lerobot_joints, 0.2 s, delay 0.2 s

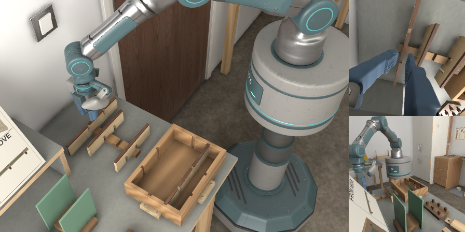R joints -5 62 65 0 53 -42, 729 61 96, -1 0 -100, -73 68 0, 21. Torso joints 279. Base. Camera 622 952 1151, -11 -62 -78, -98 18 0
{"j1.pos": -5.0, "j2.pos": 61.7, "j3.pos": 65.4, "j4.pos": -0.1, "j5.pos": 53.0, "j6.pos": -41.7, "grip.pos": 23, "t1.pos": 278.9, "forward.pos": 0.0, "left.pos": 0.0, "turn_left.pos": 0.0}

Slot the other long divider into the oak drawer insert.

{"j1.pos": -5.0, "j2.pos": 62.4, "j3.pos": 65.2, "j4.pos": -0.4, "j5.pos": 52.2, "j6.pos": -41.6, "grip.pos": 23, "t1.pos": 279.0, "forward.pos": 0.1, "left.pos": -0.1, "turn_left.pos": 0.0}
